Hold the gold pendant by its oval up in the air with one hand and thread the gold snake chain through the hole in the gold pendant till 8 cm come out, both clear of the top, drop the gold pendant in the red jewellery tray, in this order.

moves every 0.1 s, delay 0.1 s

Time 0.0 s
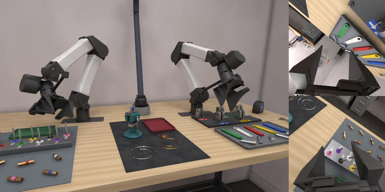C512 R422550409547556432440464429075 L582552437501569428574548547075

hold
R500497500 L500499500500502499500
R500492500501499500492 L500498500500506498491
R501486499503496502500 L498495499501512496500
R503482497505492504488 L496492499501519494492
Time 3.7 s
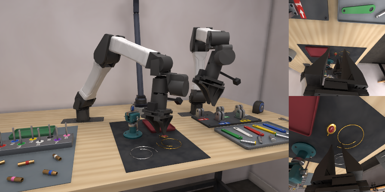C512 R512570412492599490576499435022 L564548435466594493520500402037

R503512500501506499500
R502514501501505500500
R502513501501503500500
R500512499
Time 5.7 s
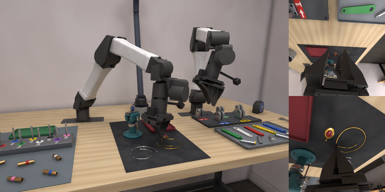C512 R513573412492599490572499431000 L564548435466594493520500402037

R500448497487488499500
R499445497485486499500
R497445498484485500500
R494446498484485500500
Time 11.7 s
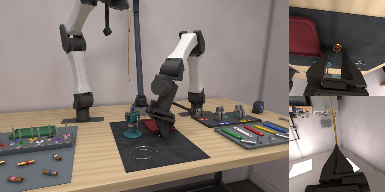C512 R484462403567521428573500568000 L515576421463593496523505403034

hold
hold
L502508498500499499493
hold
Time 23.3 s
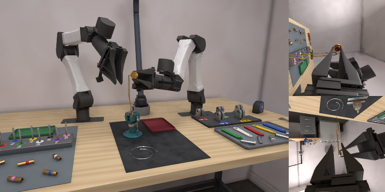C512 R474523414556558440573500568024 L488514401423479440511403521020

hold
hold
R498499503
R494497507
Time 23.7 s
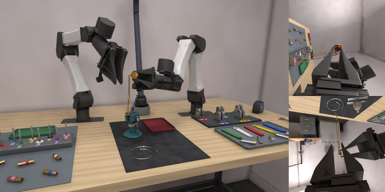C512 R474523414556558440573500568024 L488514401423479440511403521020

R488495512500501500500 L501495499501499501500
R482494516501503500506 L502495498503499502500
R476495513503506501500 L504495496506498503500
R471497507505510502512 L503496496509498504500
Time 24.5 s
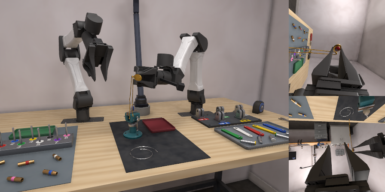C512 R455520417540565435586499552039 L491516398428490431516401497020

R461500476506514503500 L513502509523493508500
R462500475506515503500 L515504514524493508500
R468500477507515503500 L515504520523493508500
R474500481507515502500 L516505525523493508500
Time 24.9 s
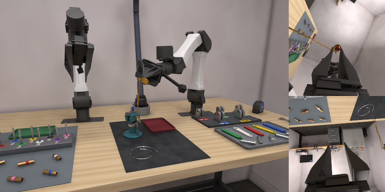C512 R441520408526571434594499535039 L496518401434506425525408470020

R482500487505512502500 L516505529523493508500
R490500494504508502500 L516505532523493508500
R496500498502504501500 L515505535524493508500
L515506536524492508500
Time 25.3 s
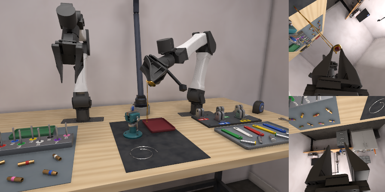C512 R434521402512576437598500519039 L503523414440528425539428442020

L514506538523492508500
L513506540524493508500
L511505540524493508500
L509504538523492508500
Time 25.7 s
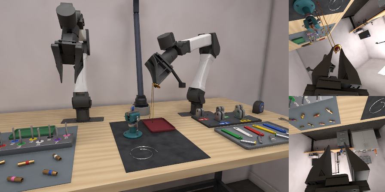C512 R434521402512576437598500519039 L508527429443547432551455426020

L506505536523493507500
L504505534523493506500
L503507528521494505500
L502511523518495503500
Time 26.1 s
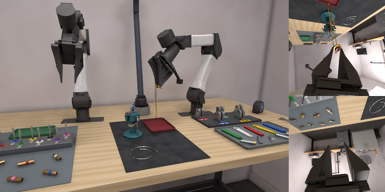C512 R434521402512576437598500519039 L511530443445563444561484422020

L501517518515496500500
L501521513513497497500
L501527508511498495500
L502533506510499493500
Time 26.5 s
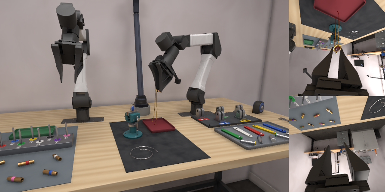C512 R434521402512576437598500519039 L512537449449573455565498424020

L502536505510500491500
L502535503509500491500
L502535503509500491500
L503536503508500491500
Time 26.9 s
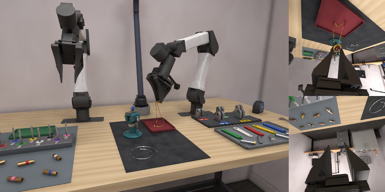C512 R434521402512576437598500519039 L512551451459584464564499423020

L503535502508499492500
L504533502508499492500
L503530502506500493500
L502527502505500495500
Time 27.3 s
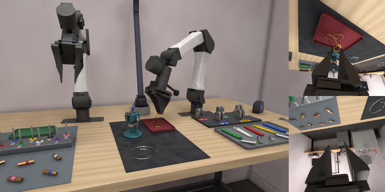C512 R434521402512576437598500519039 L514564452469591473564499423020

L503523501504499496500
L502520502503500497500
L501515502
L502511500
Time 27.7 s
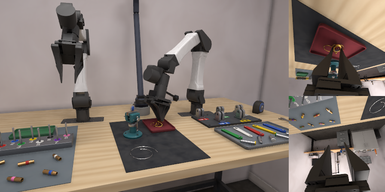C512 R434521402512576437598500519039 L514572453474594478564500423020

L502507500
L501505501
hold
hold
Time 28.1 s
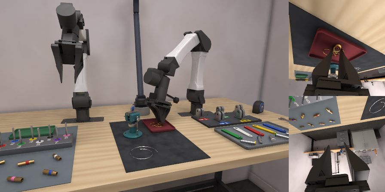C512 R434521402512576437598500519039 L515574453474594478564500424020

hold
hold
hold
hold
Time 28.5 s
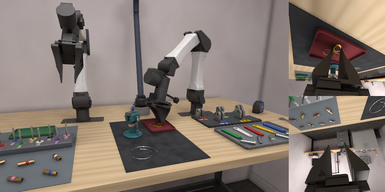C512 R434521402512576437598500519039 L515574453474594478564500424020

hold
hold
hold
hold
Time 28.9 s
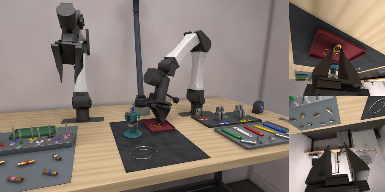C512 R434521402512576437598500519039 L515574453474594478564500424020

L499502500500500500514
hold
hold
hold
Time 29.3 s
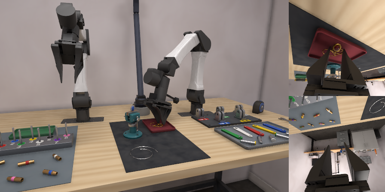C512 R434521402512576437598500519039 L515574453474594477564499423034

L500500501
L500496501
L500490500
L499478500500500502500
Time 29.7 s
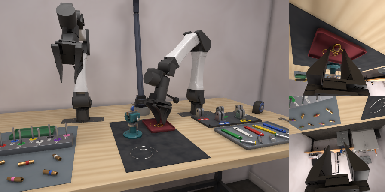C512 R434521402512576437598500519039 L515574453475594478565499424034

L498466500498500504505
L498454499495500506500
L499448499493500508508
L499446499493499509500
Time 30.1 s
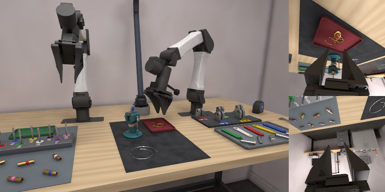C512 R434521402512576437598500519039 L515560453469592474564500423044

L499449500493500508500
L499461501495500506500
L500474502497500504500
L500486502
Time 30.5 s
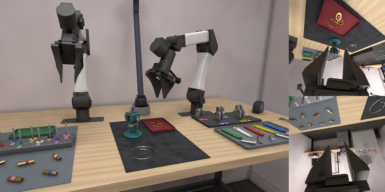C512 R434521402512576437598500519039 L514543452460586467565501424044

hold
L500497500499500500500
hold
hold
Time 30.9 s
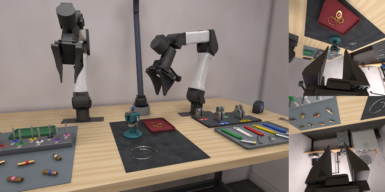C512 R434521402512576437598500519039 L514541452460585466565500424044

hold
hold
hold
hold
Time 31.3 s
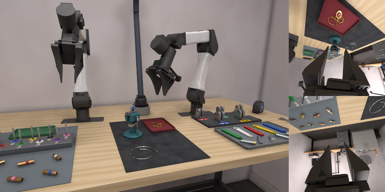C512 R434521402512576437598500519039 L514541452460585466565500424044

hold
hold
hold
hold
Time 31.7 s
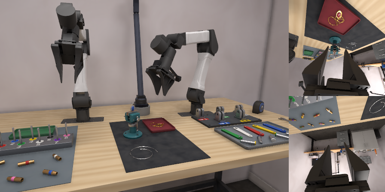C512 R434521402512576437598500519039 L514541452460585466565500424044

hold
hold
hold
hold
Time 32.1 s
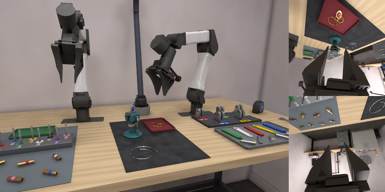C512 R434521402512576437598500519039 L514541452460585466565500424044

hold
hold
hold
hold
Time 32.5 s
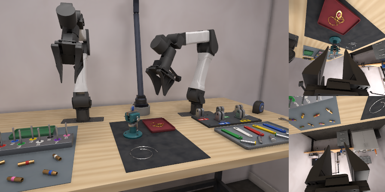C512 R434521402512576437598500519039 L514541452460585466565500424044

done
